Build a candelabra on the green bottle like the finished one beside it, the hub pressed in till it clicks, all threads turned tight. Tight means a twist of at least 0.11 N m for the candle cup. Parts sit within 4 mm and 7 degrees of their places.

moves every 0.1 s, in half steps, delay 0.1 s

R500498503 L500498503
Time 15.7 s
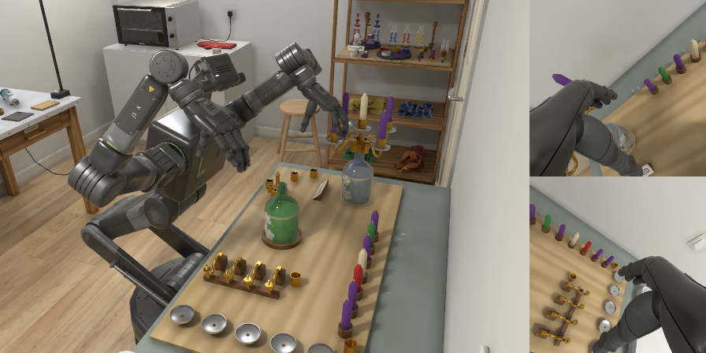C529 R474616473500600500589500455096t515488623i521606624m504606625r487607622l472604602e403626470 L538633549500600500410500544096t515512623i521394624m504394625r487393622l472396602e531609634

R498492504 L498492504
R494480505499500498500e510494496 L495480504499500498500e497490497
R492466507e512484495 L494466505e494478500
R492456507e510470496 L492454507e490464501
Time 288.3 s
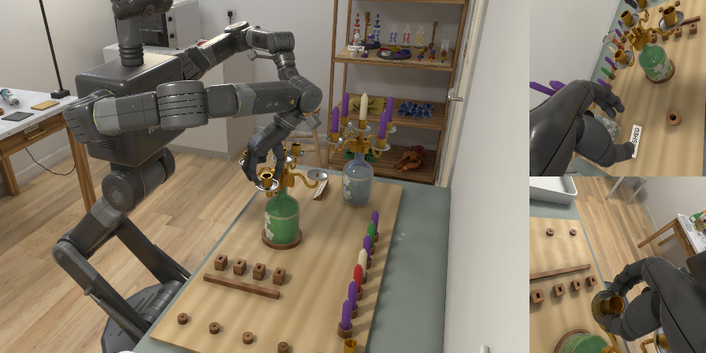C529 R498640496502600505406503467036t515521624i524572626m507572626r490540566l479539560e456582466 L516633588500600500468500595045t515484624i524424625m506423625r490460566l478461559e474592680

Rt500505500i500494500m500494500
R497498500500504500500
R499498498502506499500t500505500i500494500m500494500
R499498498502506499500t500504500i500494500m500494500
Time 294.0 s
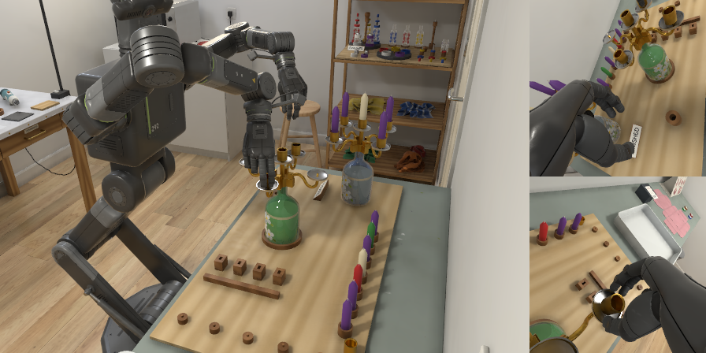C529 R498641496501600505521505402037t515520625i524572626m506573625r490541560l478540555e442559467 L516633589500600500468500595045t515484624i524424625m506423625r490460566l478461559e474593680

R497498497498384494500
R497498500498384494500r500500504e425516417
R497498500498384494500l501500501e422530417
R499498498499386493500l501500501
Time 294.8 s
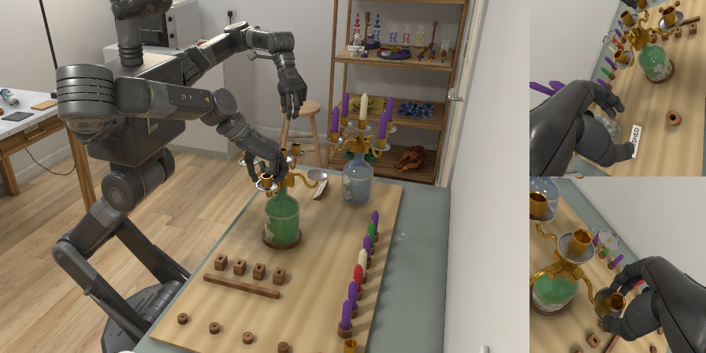C529 R498640496502600505599498513036t515521625i524572626m506572625r490540566l479539559e417570440 L516633589500600500468500595045t515484624i524424625m506423625r490460566l478461559e474593680

R502498499499426496500e485558468
R502498499499426496500e497582466
R500500497499422496500e511602470
R497500497499418496500e523602480
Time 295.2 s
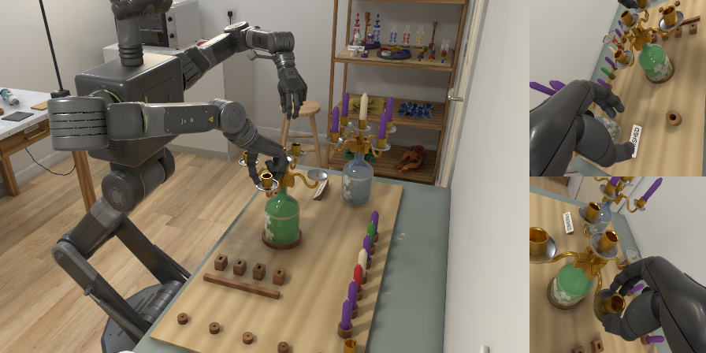C529 R498640496502600504580496560036t515521625i524572626m506572625r490540566l479539559e416584434 L516633589500600500468500595045t515484624i524424625m506423625r490460566l478461559e474593680

R497500497499410496500e534594494
R497500497499400496500
R500498500499390493500
R500498503499382493500
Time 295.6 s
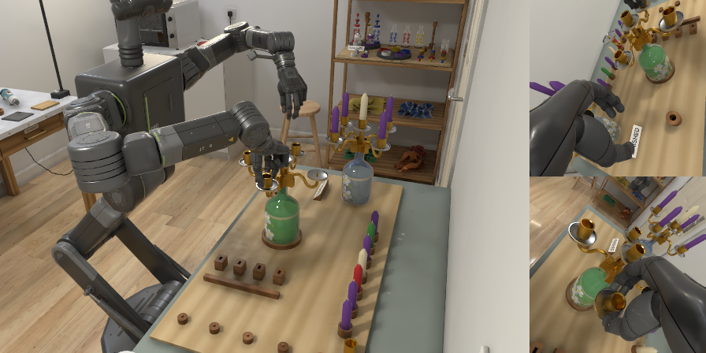C529 R498641495502600505526495597036t515521625i524572626m506572625r490540566l479539559e425599435 L516633588500600500468500595045t515484624i524424625m506423625r490460566l478461559e474593680

R500498503500406494500e571508539
R498498501500446497500
R497496500
hold
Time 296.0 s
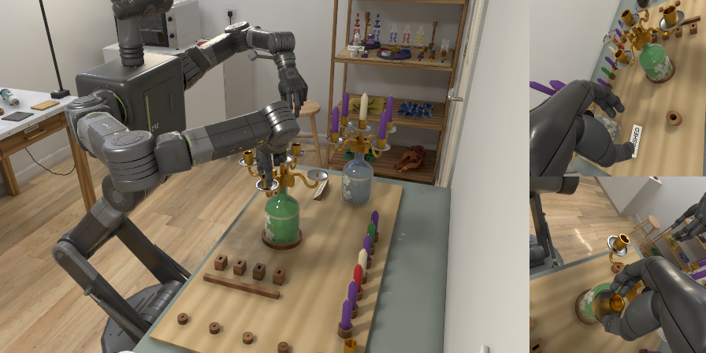C529 R498641496502600506482495598036t515521625i524572626m506572625r490540566l479539559e435600440 L516633589500600500468500595045t515484624i524424625m506423625r490460566l478461559e474593680

hold
R499500498497504500500t500503500i499496500m500497500
Rt500506500i499494500m500495500
R497500500498506501500i500494500m500495500
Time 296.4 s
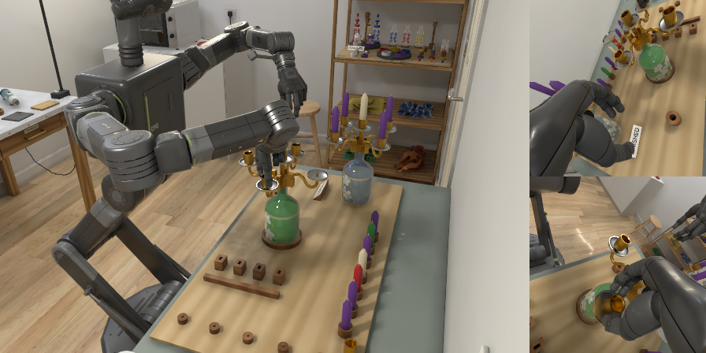C529 R498641496502600505484496599031t515524625i523569626m506570625r490540566l479539559e435600440 L516633589500600500468500595045t515484624i524424625m506423625r490460566l478461559e474593680

R497498500500506500500t500505500i500494500m500495500
R497498500500510500500t500502500i500494500m500495500
R497498500500516500500t500499500i500494500m500495500
R497498500501536502500i500499500m500495500
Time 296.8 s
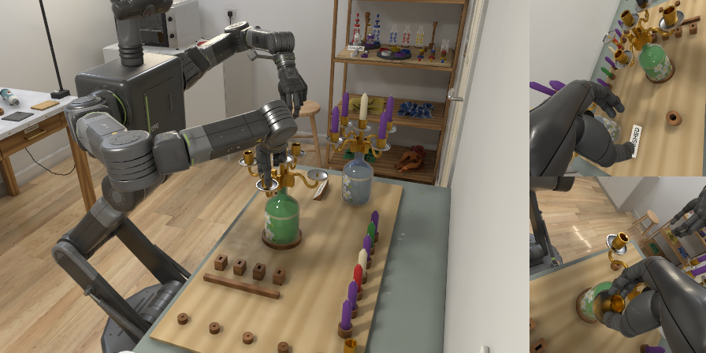C529 R498641496502600504491496599023t515526625i524563626m506564626r490540566l479539559e433599439 L516633589500600500468500595045t515484624i524424625m506423625r490460566l478461559e474593680

R497498497500558503500t501508499i500497499m500498499
R499498496501582504500t502518495i499493497m500495497r500500498l500500498
R499500496501598504500t503525492i498489496m500490495r500500497e431476470
R497498497503600503500t502525491i498487495m500488494l501500497e436458476
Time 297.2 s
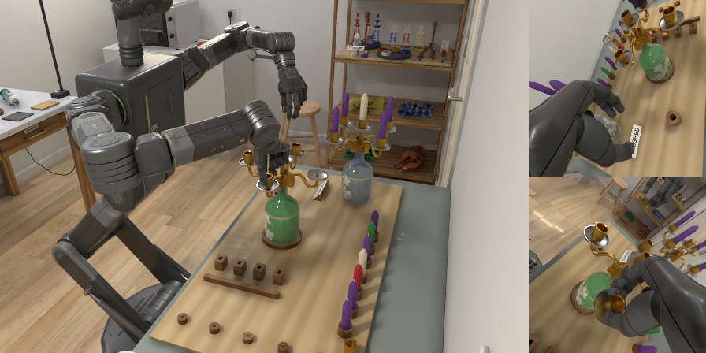C529 R498641496501600504541496591019t515529624i524562625m506565625r490540564l479539558e423597434 L516633589500600500468500595045t515484624i524424625m506423625r490460566l478461559e474593680

R496498498503594503500t502523492m499487494r500500497
R499498498503588503500t502522493r500500497l501501498e466446498
R500498497501586504500i497488496r500500497l500500498
R500498497501584504500r500500497l500500498
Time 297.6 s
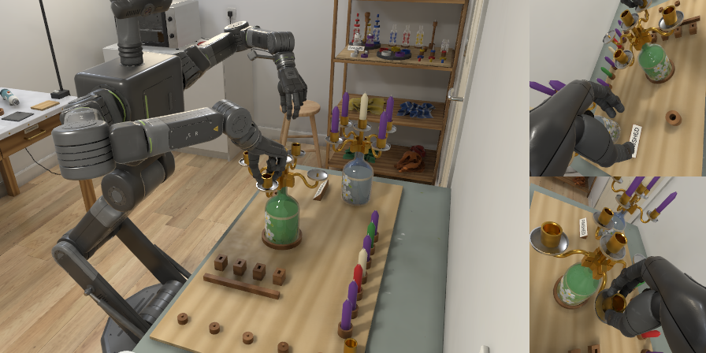C529 R498641496501600505586497551018t515530624i525561625m506565625r490540561l479540555e416587433 L516633589500600500468500595045t515484624i524424625m506423625r490460566l478461559e474593680

R499498496500582503500e507454515
R499498496500584503500r500501497l500501498
R499498496501588504500
R499498496501598504500e558462539
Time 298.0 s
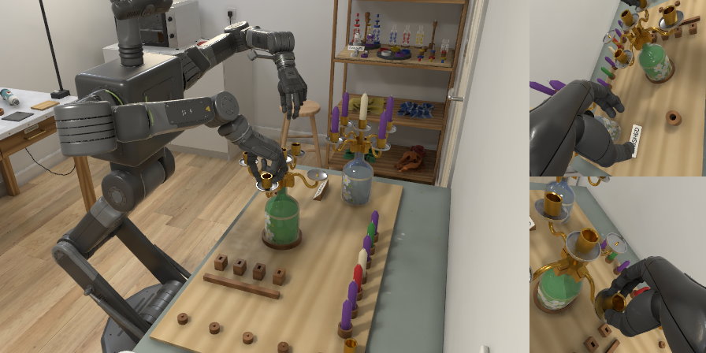C529 R498641496501600505600499496018t516530624i525562625m506565625r490541558l479541552e420580436 L516633589500600500468500595045t515484624i524424625m506423625r490460566l478461559e474593680

R499498496501606504500r499501499l500501499
R499498496501610504500e581458565
R499498496502610506500
R498498494501612507500t501522492m500487495r500501499
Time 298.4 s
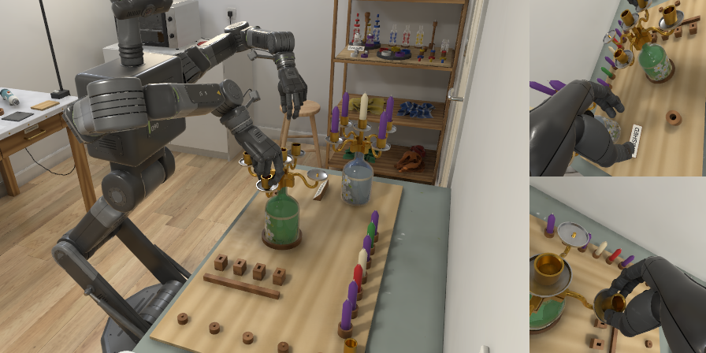C529 R498641496502600506572503431018t516530624i525561625m506564625r490542557l478542552e434573448 L516633589500600500468500595045t515484624i524424625m506423625r490460566l478461559e474592680

R498498494500600506500e565482565
R496498495500560503500
hold
R495498494500504500500
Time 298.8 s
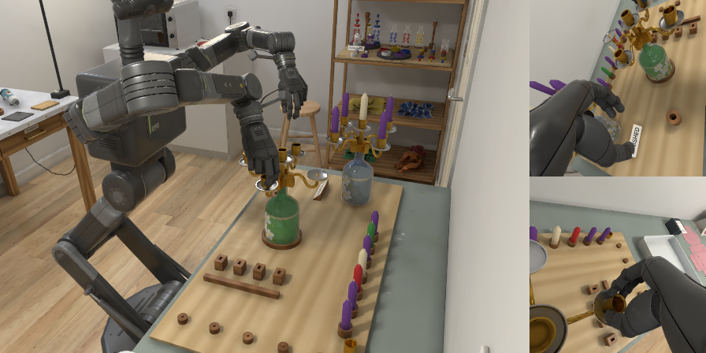C529 R499641496502600506534505406018t514529624i524560625m506564625r490542556l478542551e443571456 L516633589500600500468500595045t515484624i524424625m506423625r490460566l478461559e474592680

hold
hold
R497498497501522502500
R497498497503542503500t504524492r500501499l500500499
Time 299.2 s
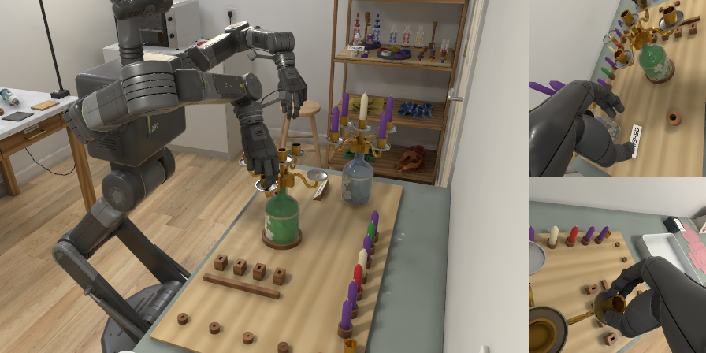C529 R498641496502600506532505405018t514528624i524560625m506564625r490542556l478542551e443571457 L516633589500600500468500595045t515484624i524424625m506423625r490460566l478461559e474592680

R496498495501554504500
R496498495500552503500e522492531
R496498495501534502500
hold
